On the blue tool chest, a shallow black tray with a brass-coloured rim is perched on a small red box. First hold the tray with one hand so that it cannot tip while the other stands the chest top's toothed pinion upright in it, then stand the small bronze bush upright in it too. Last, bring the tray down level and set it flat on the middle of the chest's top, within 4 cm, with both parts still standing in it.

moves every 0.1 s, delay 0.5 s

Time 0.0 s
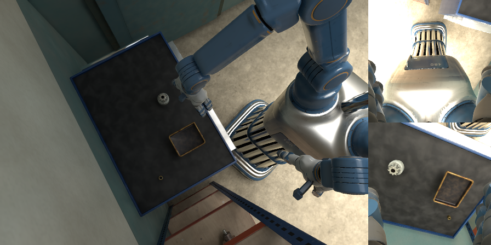C580 R507705305500600500573500431114t500428616i515570617m485570617e565607331 L587684243500600500427500569115t500572616i515429617m485429617e657598244

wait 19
L500499500
R500503500e500503500 Le501503500
R500506500e500506500 Le503506500
R501509500e501509500 Le504509500
R501511500e501512500 Le505511500
R500513501e500514501 Le506514500
R500515501e500516501 Le506516500
R500517500e500518500 Le506518500
R500519500e500520500 Le506519500
R500520500e500520500 Le505520500
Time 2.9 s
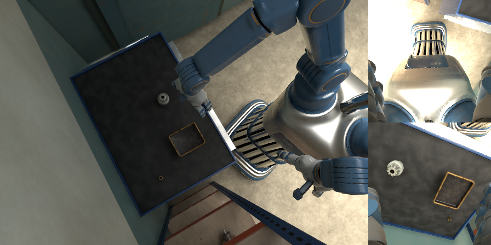C580 R507707305500600500573500431114t500428616i515570617m485570617e565609331 L587684243500600500427500569115t500572616i515429617m485429617e658600244

R500521500e500520500 Le505520500
R501521500e500520500 Le504520500
R501521500e500520500 Le503520500
R500520500e500520500 Le503520500
R500518500e501520500 Le502520501
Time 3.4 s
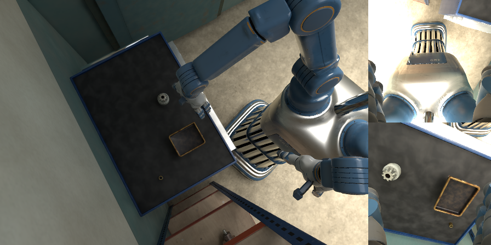C580 R507717305500600500573500431114t500428616i515570617m485570617e565618331 L587684243500600500427500569115t500572616i515429617m485429617e661609244

R500517501e501519500 Le502519501
R500515501e501516500 Le501517500
R500513500e500513500 Le500513500
R500510500e500511500 Le500510500
R500508500e500508500 L500501500
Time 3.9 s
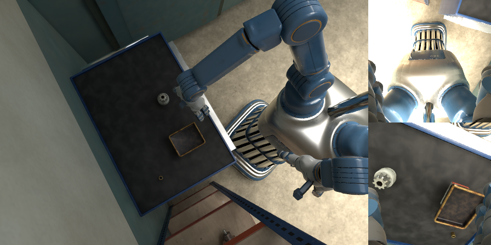C580 R507728305500600500573500431114t500428616i515570617m485570617e565629331 L587683243500600500427500569115t500572616i515429617m485429617e664620244

R501505500e500505500
hold
hold
hold
hold
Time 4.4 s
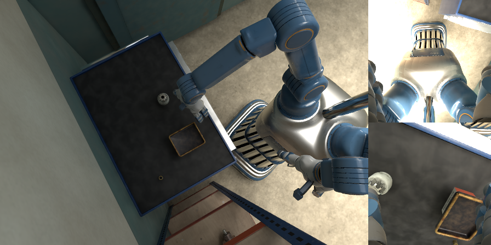C580 R507736306500600500573500431114t500428616i515570617m485570617e565638331 L587683243500600500427500569115t500572616i515429617m485429617e664628244

Le500499506
R500500500
Le500499510
hold
Le499498511
R499500500500501500500t500502500i500497500m500497500 L500501501500500501500
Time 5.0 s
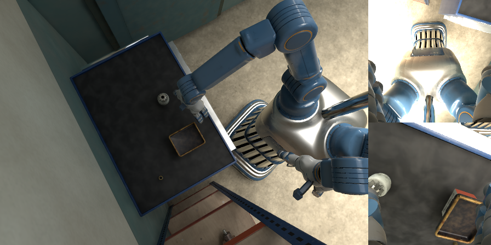C580 R507737305500600500573500431114t500428616i515570617m485570617e565639331 L587684243500600500427500569115t500572616i515429617m485429617e664629244

R497501502499504498500t500509500i500491500m500491500 L497506506502500504500e504499505
R494502505497509495500t500512500i500488500m500488500 L493513510505500509500
R489502508496517491500t500511499i500489499m500489499 L487524518508501515500
R485503510495523487500t500510499i500490499m500490499 L481533525510501521500
R483504511494526485500t500511500i500489500m500489500 L478537528511500524500
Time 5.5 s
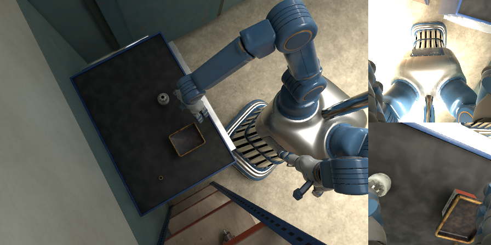C580 R507737305500600500573500431114t500428616i515570617m485570617e565639331 L587684243500600500427500569115t500572616i515429617m485429617e664628249

R483504512493527485500t500512499i500488499m500488499 L476538529511500525500
R483504512493527486500t500512497i500488497m500488497 L473538528508499524500
R483504512494526486500t500512495i500488495m500488495 L471535524505498521500
R486503510495521488500t500504500i500497500m500497500 L474528517502497516500
R489503507496517491500t500509499i500493499m500493499 L477522512500497513500
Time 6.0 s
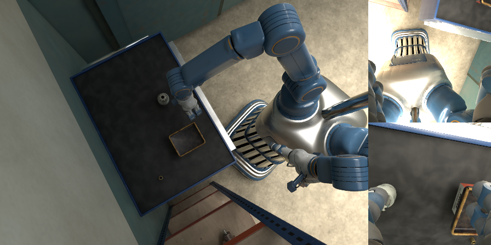C580 R502738308512599493553488416092t500442616i515556617m485556617e559643330 L581694251478597511431477568115t500572616i515429617m485429617e669628248

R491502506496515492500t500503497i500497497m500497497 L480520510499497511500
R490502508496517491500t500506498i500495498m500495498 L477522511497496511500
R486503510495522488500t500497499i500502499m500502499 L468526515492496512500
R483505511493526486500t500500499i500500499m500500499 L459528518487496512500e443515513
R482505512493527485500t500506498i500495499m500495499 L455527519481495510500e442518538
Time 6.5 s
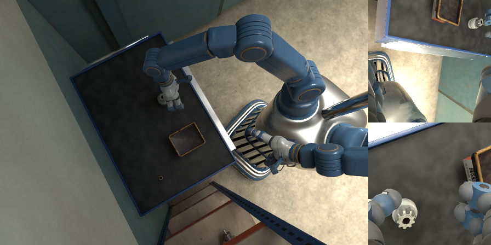C580 R493740315530591472504469405061t500457613i515541614m485541614e546654330 L567712264443579521445444562115t500572616i515429617m485429617e664629248

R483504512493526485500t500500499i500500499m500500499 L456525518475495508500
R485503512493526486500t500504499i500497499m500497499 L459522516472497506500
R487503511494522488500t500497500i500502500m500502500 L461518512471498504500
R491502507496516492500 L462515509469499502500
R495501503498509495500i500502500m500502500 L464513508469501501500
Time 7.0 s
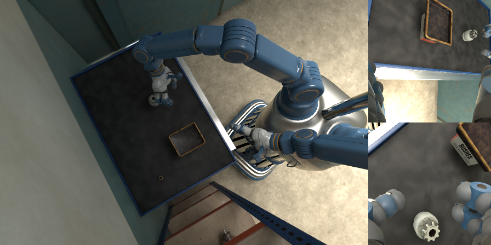C580 R485742320532580449456465417055t500461611i515538613m485538613e536668336 L549727271425566505453442567115t500572616i515429617m485429617e636635253

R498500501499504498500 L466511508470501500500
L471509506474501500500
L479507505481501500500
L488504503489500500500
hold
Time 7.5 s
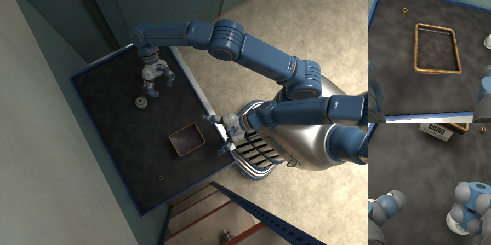C580 R479744325525568431423471443052t500462610i515537612m485537612e533677341 L529737277421555472453476585115t500572616i515429617m485429617e620648282

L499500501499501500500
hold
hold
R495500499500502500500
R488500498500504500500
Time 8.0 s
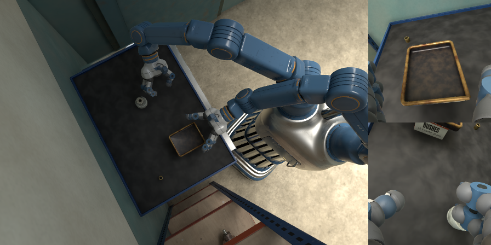C580 R478744325524567429420472446054t500461611i515538612m485538612e533677342 L516742280421540453454512588115t500572616i515429617m485429617e612665299

R477501496500508500500
R469501494500511500500
R465501494500513500500
R466500495500512500500
R474500496500509500500
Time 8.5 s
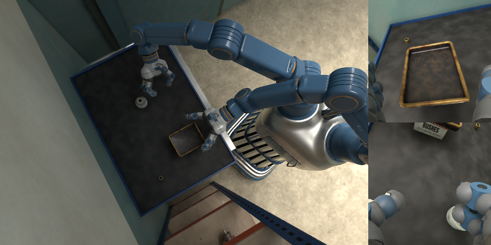C580 R477744325523567429420472447055t500461611i515538612m485538612e533678342 L515742280421540453454513588115t500572616i515429617m485429617e612665299

R483500497500507500500
R492500499
hold
hold
hold
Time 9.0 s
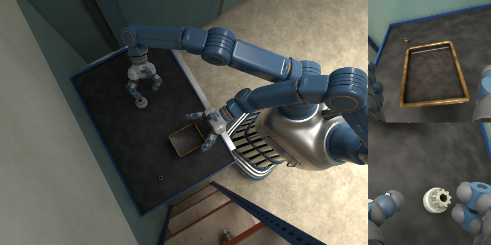C580 R461744322510567426411472463055t500461611i515538612m485538612e528690341 L515742280421540454454512588115t500572616i515429617m485429617e612665299

R500503498500501501500 L498502499t500495500i500505500m500505500
R500506496500502501500 L495505497
R500511493500503500500 L491510495i500505500m500505500
R500516490500504500500 L488513493t500498500i500501500m500501500
R500517489500505500500 L488515492t500493502i500506501m500506501
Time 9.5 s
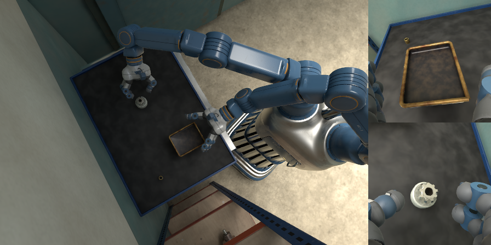C580 R457744321505567426409472468055t500461611i515538612m485538612e527694341 L515742280421540454454512588115t500572616i515429617m485429617e612665299

R500516490500504500500 L490514494t500498501i500501500m500501500
R500512492 L493512496t500494502i500504501m500504501
R500509494500501500500 L496510498t500502499i500498499m500498499
R500506496 L498507499
R501504498
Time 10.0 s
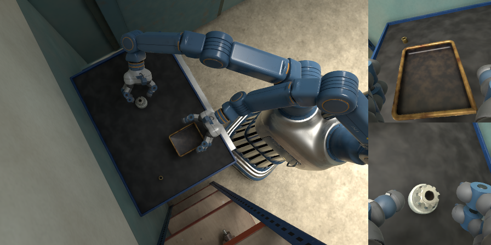C580 R457751317500567426408472474055t500461611i515538612m485538612e528690339 L510748277421540453454512588108t500566616i515436618m485436618e607670298

L500502500t500503499
L500502500t500502499
hold
Rt500502498i500497498m500497498 Lt500498499i500503500m499503500
Rt500508497i500492497m500492497 Lt500492500i500509500m499509500
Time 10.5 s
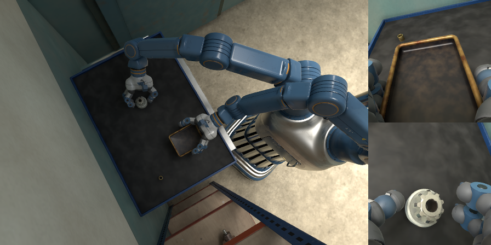C580 R457756314498567426407472476055t500461611i515538612m485538612e527691338 L508752276421540453454513588106t500565617i515436618m485436618e605674297

Rt500511498i500488498m500488498 Lt500492501i500503501m499504501
Rt500511499i500489499m500489499 Lt500492502i500506501m499506501
Rt500511499i500488499m500488499 Lt500486501i500511501m499512501
Rt500505499i500496499m500496499 Lt500482501i500515501m499516501
Rt500504497i500497498m500497498
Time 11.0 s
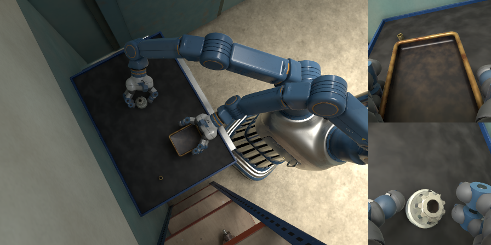C580 R457756314498567426407472476052t500462610i515537611m485537611e527691338 L508752276421540453455513588106t500565616i515437617m486437617e605675297

Rt500508494i500496497m501494496 Lt500485499i500510499m500517500
R500499499t500511493i500494496m501491495 Li500507499m500519500
R500496500t500510494i500495497 Lt500488499i500503499m500516500
R500491500t500510494i500496498m501490496 Lt500493500i500497500m500513501
R500480500t500507496m502490496 Lt500496500i500494500m500510501
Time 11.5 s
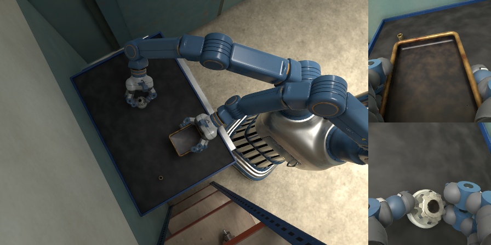C580 R457756314498567426407472476030t500473609i515524609m484526610e527691338 L508752276421540453455513588086t500554617i515451619m485442617e605675297

R500471500t500507497i500498500 Lt500498500i500492500m500509501
R500472500i500498500m504489495 Lt500499500i500493500m500507501
R501479500 Lt500499500i500494500m500506501
R500489500 Lt500499500
Rt500507496i500498500m504488494 Lt500497500i500499499m500507501
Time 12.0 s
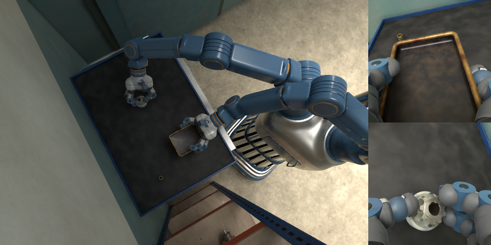C580 R457754314499567426407472476022t500477606i515518605m482526609e528690338 L508752276421540453455513588082t500554616i515456618m485441617e605675297

Lt500494501i500502500m499509501
Lt500492501i500504500m499510501
R501498500 Lt500494501i500502500
R505495496500499500500 Lt500494500i500502500
R511491490500498500500t500508496m505487494 Lt500495500
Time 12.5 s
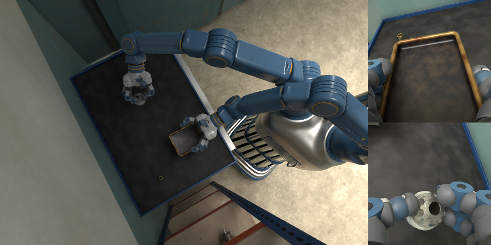C580 R457744314498567426407472476021t500478606i515516605m482526609e529684338 L508752276421540453455513588089t500556616i515448618m486442617e605675297

R519486482500496500500 Lt500496500i500499500m500509501
R526482475500495501500 Lt500497500m500508501
R531481470500494501500 Lt500498500i500498500m500507501
R534482467500493500500i500499500m505486493e518466486 Li500498500
R534485465500493500500e518470488 Li500498500
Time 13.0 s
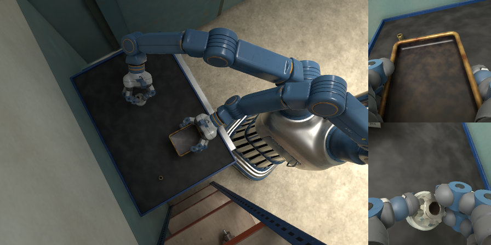C580 R459742312500567426407472475020t500478606i515515605m482526610e531680337 L508752276421540453455513588086t500555616i515451618m485442617e605675297

R535489465500493500500e518474496 Lm499507501
R536493465500492500500e516478498 Lt500496501i500500499
R536496466500492500500 Lt500495501i500501500m499508501
R534500466500492501500
R532505468500493501500
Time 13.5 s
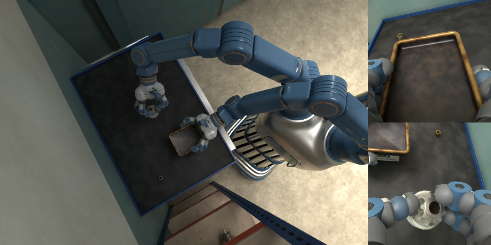C580 R473734297506567426411471466020t500478607i515515605m483526610e538665333 L508752276421540453455513588088t500556616i515449618m486442617e605675297

R525510476499495500500
R516514485499497500500t500508496m505485492
R506515494500498500500e494507502
R500513500e493509504
R497510503e494507503
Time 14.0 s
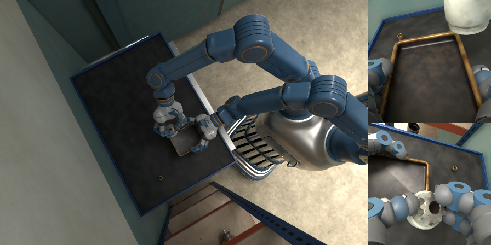C580 R492733278516567427417470454020t500478607i515514605m483526610e546654330 L508752276421540453455513588087t500556616i515449618m486442617e604675297

R497506502
R498503502
R499502501t500507496m504489494
R500501501t500502499m501496498
Rt500499500i500501500m499500500 Lt500494500i500501500m500509501
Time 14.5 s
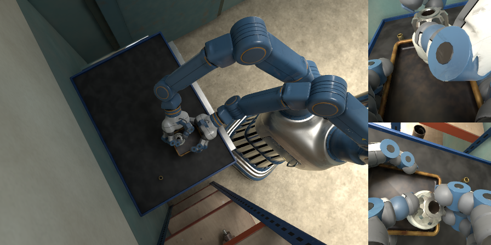C580 R498740273519566428419470451020t500477608i515514605m483525610e545655329 L508752276421540453455513588087t500556616i515450618m486442617e604675297

Rt500499500i500502500m500501500
Rt500498499i500503500m500501499 Lm501509501
Rt500498499i500503500m500502499 Lt500495501
R500500500t500494499i500508501m500505499 Lt500496501i500499500m501508501
Rt500489500i500514503m501510500 Lt500497501m501507501
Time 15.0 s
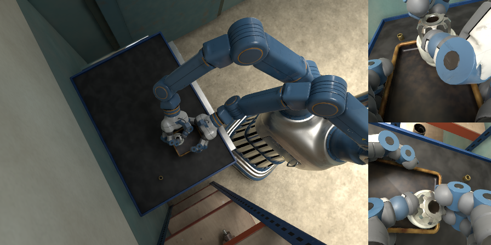C580 R497742273519566428419470450021t500477608i515514605m484526610e544656329 L508752276421541454455513588087t500556616i515450618m485442617e604674297

Rt500491501i500514504m501507500
Rt500495501i500511503m501502500 Lt500495500i500501500m501509501
Lt500492500i500502500m501510501
Ri500504501 Li500503500m501511501
Li500502500m501510501
Lt500495501i500499500m501509501
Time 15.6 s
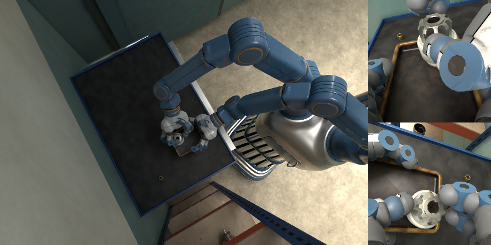C580 R497742273519566428419470451033t500470607i515521606m483531610e544656329 L508752276421541454455513588087t500556616i515450618m485442617e604674297

Lt500497501i500498500m501508501
Lt500498500i500497500m501507501
hold
R500499501 Lt500495500i500500499m501508501
R499496503 Lt500493501i500501500m501509501
R499492506
R498485510 Lt500495501m501508501
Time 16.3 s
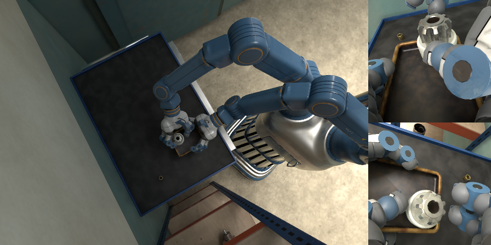C580 R497742273519566428419470451045t500465608i515533609m484533610e544656329 L508752276421541454455513588087t500556616i515451618m485442617e604674297

R496481513 Lt500496500i500499500
R497486509e505498510
Re501503515
Re499505518
Re499506518
Re499507517 Lt500496501m501507501
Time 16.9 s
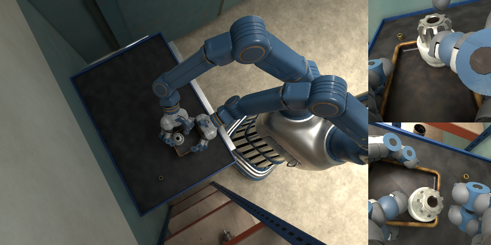C580 R496738276519566428419470451045t500465608i515533609m484533610e545655330 L508752276421541454455513588087t500555616i515450618m485442617e604674297

Re499508517 Lt500497501
Re499509518 Li500499500
Re499510518 Lt500495500
Re498511518 Lt500493500i500501500m501509501
Re498512518 Lt500492500i500503500m501510501
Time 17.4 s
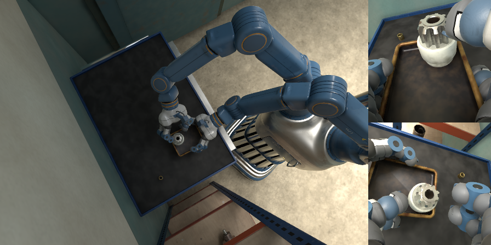C580 R495735278519566428419470451045t500465608i515533609m484533610e546656338 L508752276421541454455513588087t500556616i515450618m485442617e604674297

Re498513518 Lt500494501i500502500
Re498515518 Lt500495501i500501500m502509501
Re498516518 Lt500497501i500499500m502507501
Re498518518 Lt500497500i500498500
Re498519518
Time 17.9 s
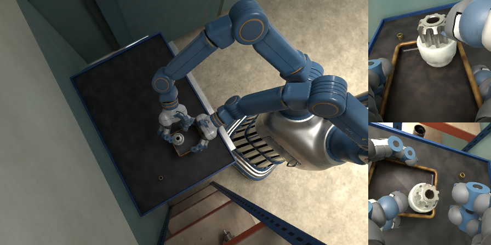C580 R496735278519566428419470450045t500465608i515533609m484533610e545661348 L508752276421541454455513588087t500556616i515449618m485442617e604674297

Re497521517 Lt500496500i500499500
Re497522516 Lt500495501m501508501
Re497524515
Re497525514
Re497527513
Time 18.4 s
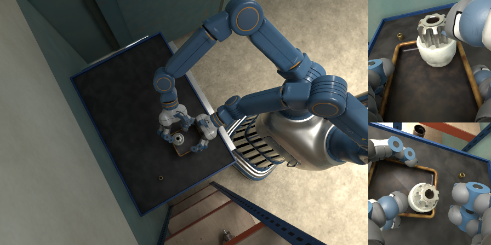C580 R496735278519566428419470450045t500465608i515533609m484533610e544669357 L508752276421541454455513588087t500556616i515450618m485442617e604674297

R497495497501500500500t500505500i500495500m501494500e496518505 Lt500494500i500501500m501509501
R493486490503499501500e493502491 Li500502500
R488484478505499502500t500506500i500495500
R484490464507498503500t500506500i500495500m500494500 Li500501500
R481501456508498504500t500502499i500499499m500498499 Lt500496501i500499500m501508501
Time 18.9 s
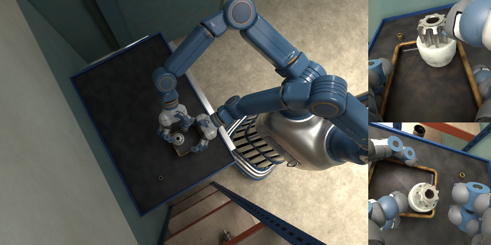C580 R495735278519566428419470451045t500465608i515533609m484533610e543682366 L508752276421541454455513588087t500556616i515450618m485442617e604674297

R481512453508498504500t500505497i500496498m500495498 Lt500497501i500498500m501507501
R483523455508498504500t500501499i500499499m500499499 Lm501506501
R484531459507498504500t500505498i500497499m500496498e482518453 Lt500497500
R486536464506499504500t500507497i500495498m500494498e484523457 Lt500494500i500501500m501508501
R488539469506499503500t500508496i500493498m500493497e489524461 Lt500492500i500503500m501510501
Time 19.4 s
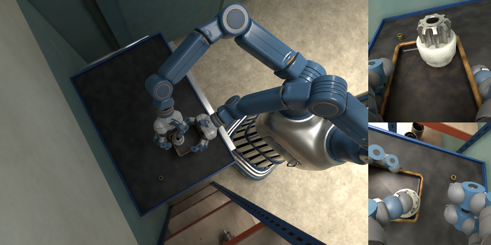C580 R491730269519572433420471447034t500471608i515528609m485528610e537683358 L508752276421541454455513588086t500555616i515451618m485442617e604674297

R490534476505499502500t500498501i500501501m500501501
R493525483503499502500t500495503i500502502m500503502 Lt500494501i500501500m501509501
R496515491e497513489 Lt500496501i500499500m501508501
R499506497t500497502 Lt500497501i500498500m501507501
Lt500498500i500497500
